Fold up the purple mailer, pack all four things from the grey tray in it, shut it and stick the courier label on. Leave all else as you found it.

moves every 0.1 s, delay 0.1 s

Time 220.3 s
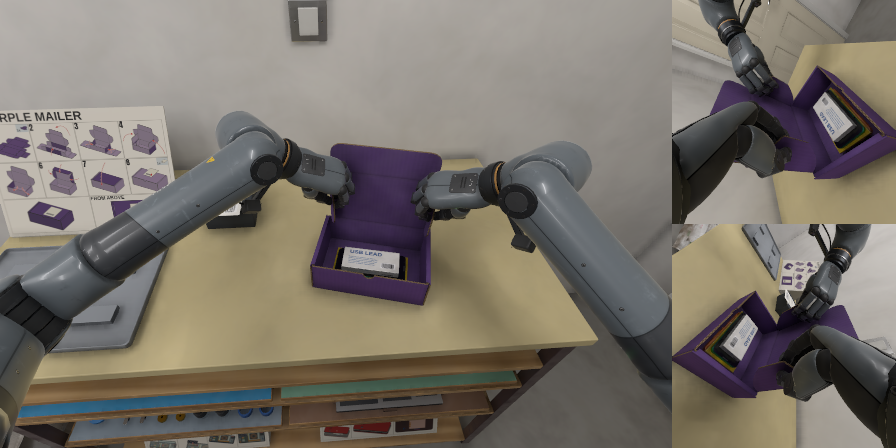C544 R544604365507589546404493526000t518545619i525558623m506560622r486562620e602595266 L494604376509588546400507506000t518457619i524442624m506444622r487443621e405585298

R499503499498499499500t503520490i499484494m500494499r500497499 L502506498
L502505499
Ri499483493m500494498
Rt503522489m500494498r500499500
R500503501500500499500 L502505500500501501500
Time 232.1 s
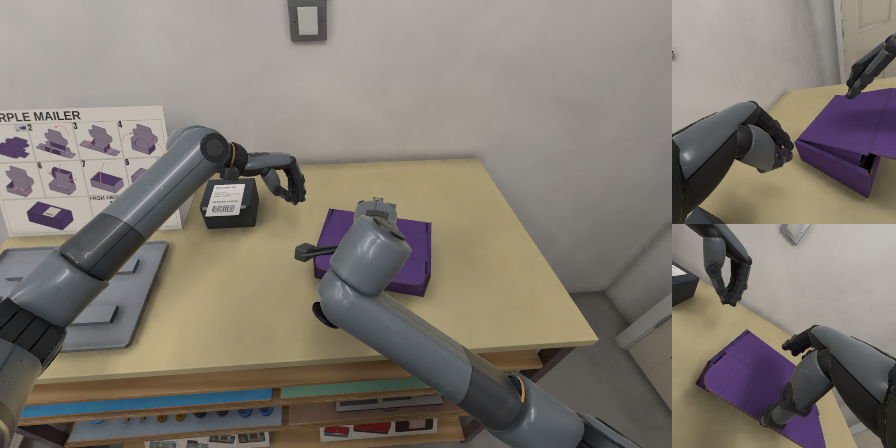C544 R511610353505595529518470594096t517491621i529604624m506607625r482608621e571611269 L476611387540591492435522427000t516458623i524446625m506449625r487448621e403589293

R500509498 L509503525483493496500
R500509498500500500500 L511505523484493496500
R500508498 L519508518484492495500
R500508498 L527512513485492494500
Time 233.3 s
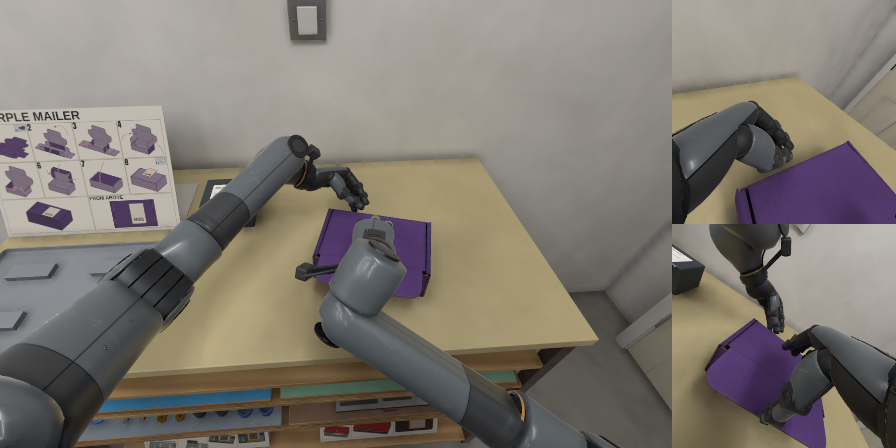C544 R511619351505596528518471594096t518493622i529604624m506607625r482608621e572613264 L511626398570560462463485408000t516458622i524447624m506449625r487448621e438588310

Rt500499500
Lt500497500
hold
hold
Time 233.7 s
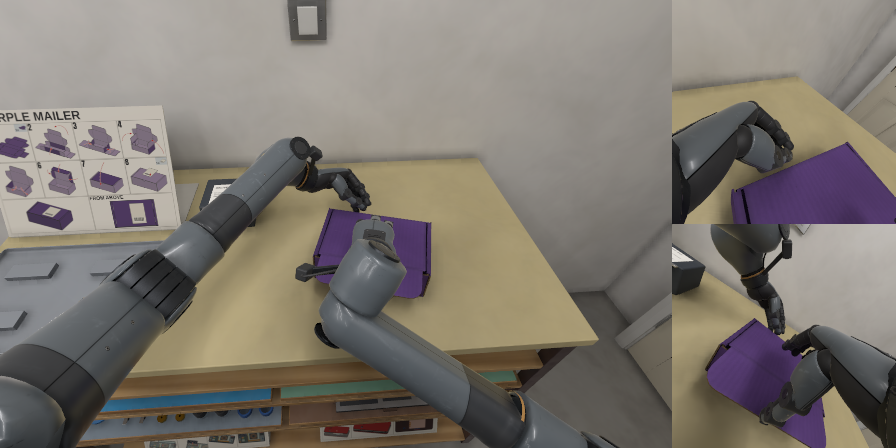C544 R511619351505596528518471594096t518493622i529604624m506607625r482608621e572613264 L512626398571559462463485408000t516458623i524447624m506449625r487448621e439588310

Lt500497499
hold
hold
Li500503499
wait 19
R500500504 L508507502
R501499509 L515513503500501500500
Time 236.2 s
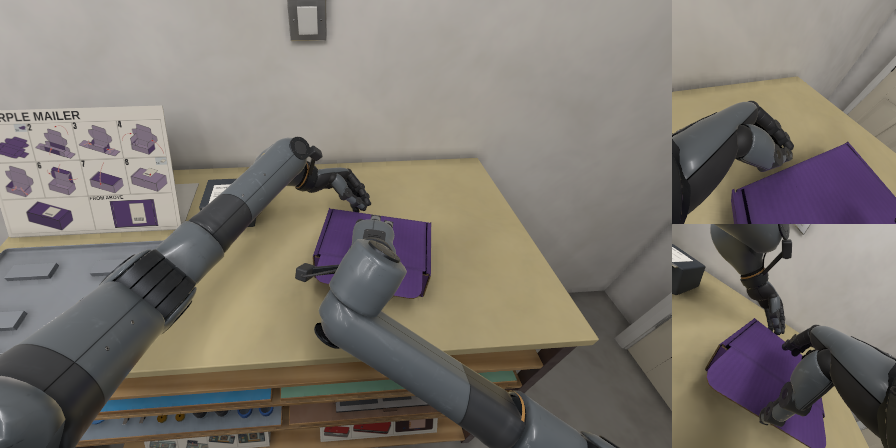C544 R511619351505596528518471594096t518493622i529604624m506607625r482608621e572613265 L512626398571559462463485408000t516457623i524447624m506449625r487448621e438588310

R502499511500501501500t501500500 L515514500
R502500509501501500500 L510512496
R500505504504501499500 L505509494
R499511501507501499500 L502506492500501500500t499499499i500502499m500501499
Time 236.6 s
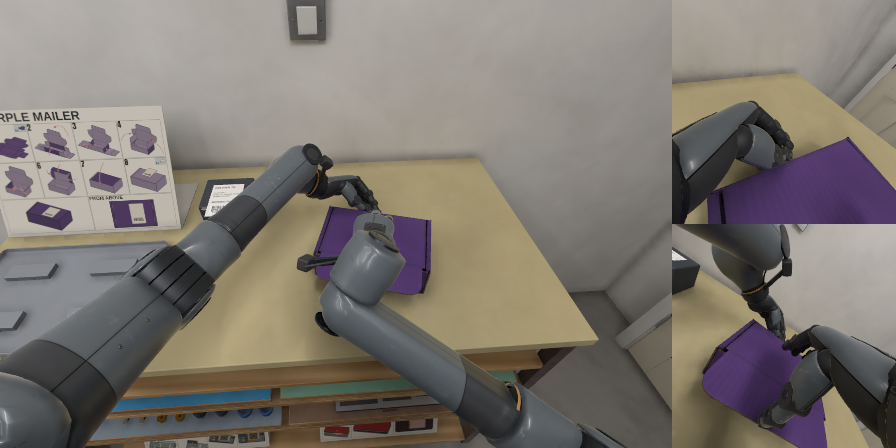C544 R511618355506596529519471594096t517488621i529604624m506607625r482608621e571612266 L517631398571559461462485409000t516456623i524446625m506448625r487448621e444587310

R500514501509500499500t501504501 L501506492i500503499
R502514503510500498500e510500493 Li500503499
R502513504509500498500 Lt499502500
R502509505507500498500
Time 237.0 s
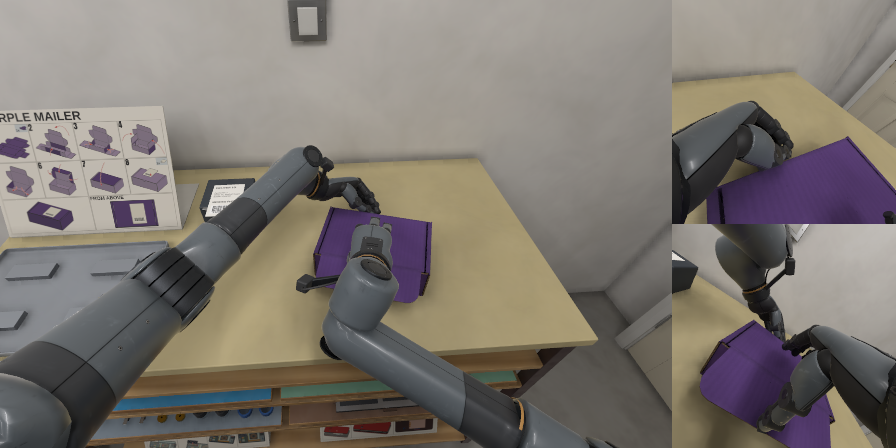C544 R511624355508591541518459589096t518485621i529604624m506607625r482608621e575614263 L517632397570559460461485409000t517454622i524444625m506447625r487448621e444587310

R501500503502500500500t500507502
R500492498497500501500
R499485492493500501500t499505501
R497481487491500501500
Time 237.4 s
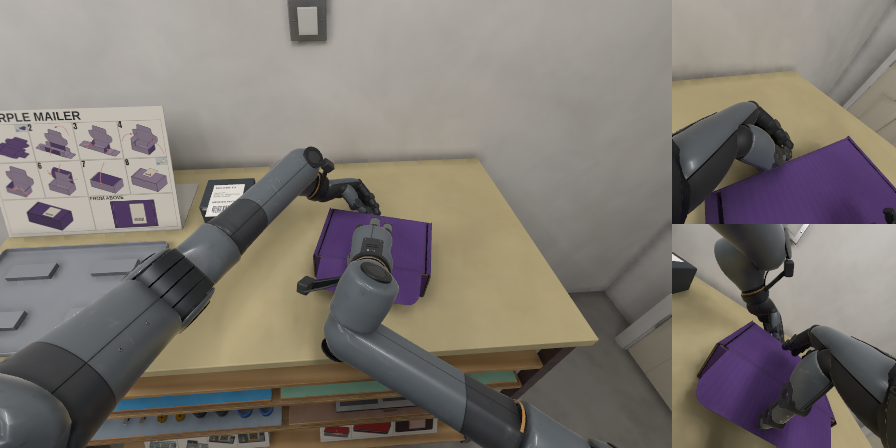C544 R511623355507592539518461590096t518489622i529604624m506607625r482608621e574613263 L517632396570559460461485409000t516456622i524445625m506448625r487448621e444588310

R497475489490500502500t499502500 Li500502500
R498471494489500502500t500497500 L500500500
R499473499490500502500t500495500
R501478502493500502500e491492517 Li500502499
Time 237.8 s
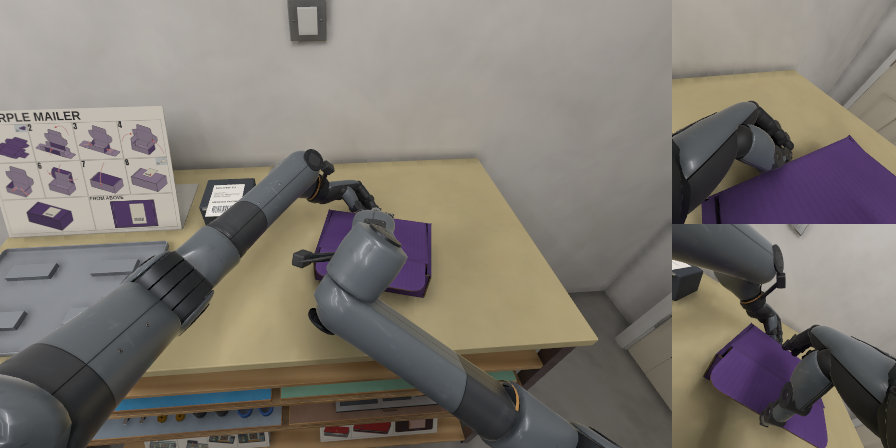C544 R510612351504597524519476595096t517490622i529604624m506607625r482608621e569613267 L517633396570559460461485409000t516457622i524446625m506448625r487448621e444589310

R501488502496500501500
hold
R500499500
hold
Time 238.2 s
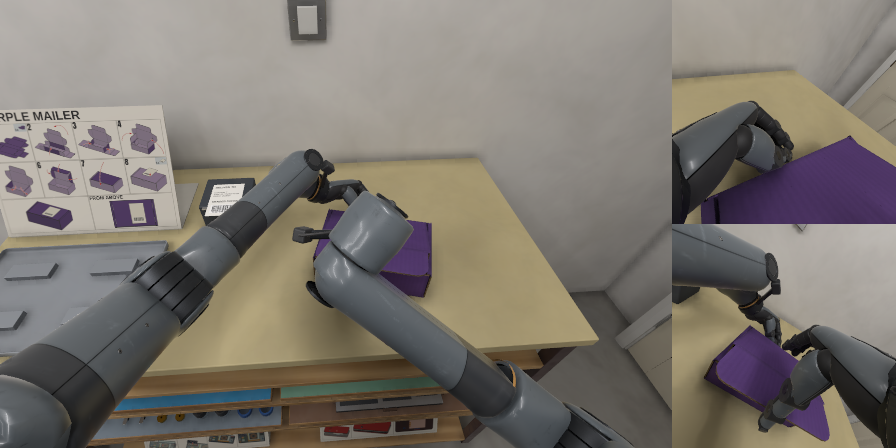C544 R510607351503598518519481596096t517487622i529604624m506607625r482608621e567610271 L518633396570559460461485409000t516457622i524446625m506449625r487448621e444589309

R500501500
R500510499499499500500
R501518500497499500500
R503518505499500500500
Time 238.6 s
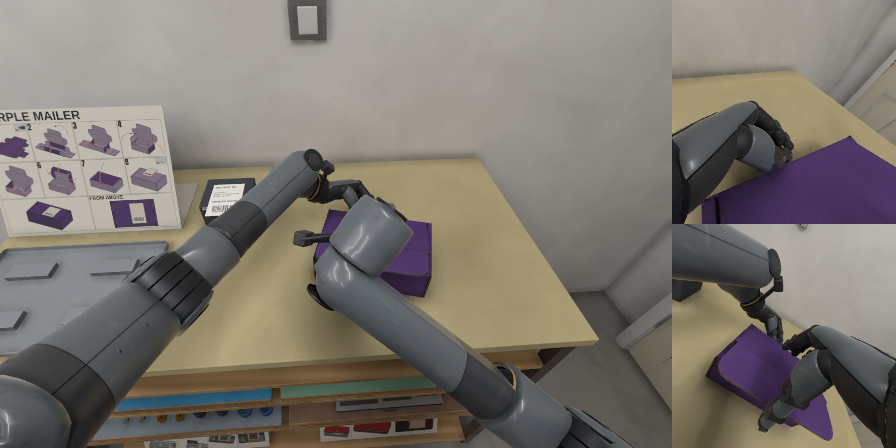C544 R510610351503598517519483597096t517487622i529604624m506607625r482608621e567611271 L518633396570559460461485409000t516457622i524446625m506449625r487448621e444589309

R504513511503500500500
R503507512507500499500
R503504513510500498500
R505505520511500498500t501509504
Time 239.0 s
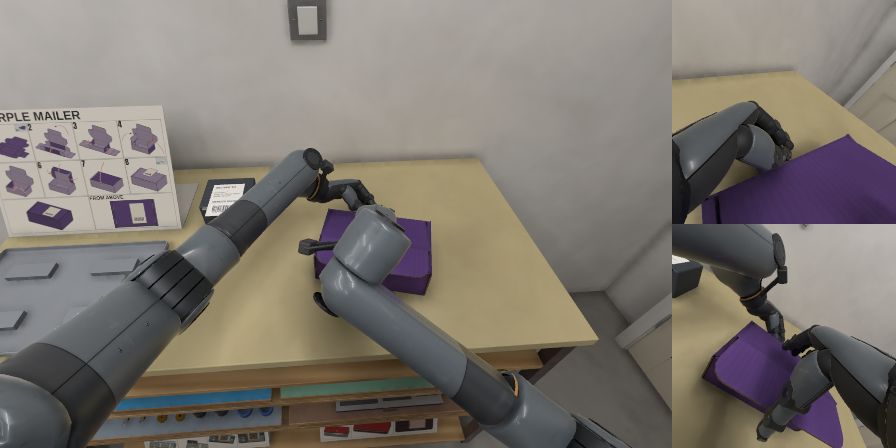C544 R511614355504597523518477596096t516479618i529604624m506607625r482608621e569612269 L517633397570559461461485409000t516455622i524445625m506448625r487448621e444588310

R506507527509501498500t501513505 Li500503499
R507508529501501500500t502515506
R506506527494500502500t502513505e496490515
R505504523495500501500t502511504e497489515
